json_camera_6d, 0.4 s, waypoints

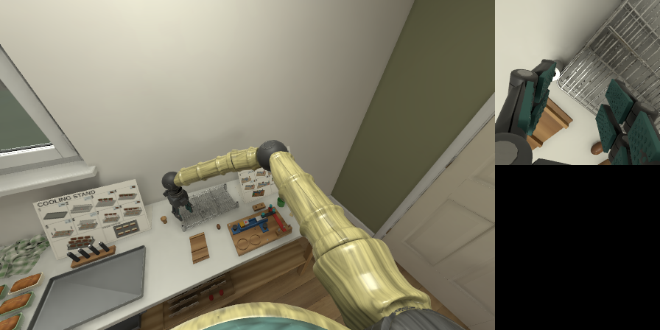R -348 260 902, 1 81 59, 58 -48 65, 56. Base. Camera 864, 0 -80 -60
{"arm": {"position": [-0.348, 0.260, 0.902], "rotation": [-0.811, -0.341, 0.475, 0.585, -0.481, 0.653], "gripper": 0.056}, "base": [0.000, 0.000, 0.000]}

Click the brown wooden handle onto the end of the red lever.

{"arm": {"position": [-0.480, 0.271, 0.926], "rotation": [-0.879, -0.283, 0.384, 0.477, -0.521, 0.708], "gripper": 0.056}, "base": [0.000, 0.000, 0.000]}
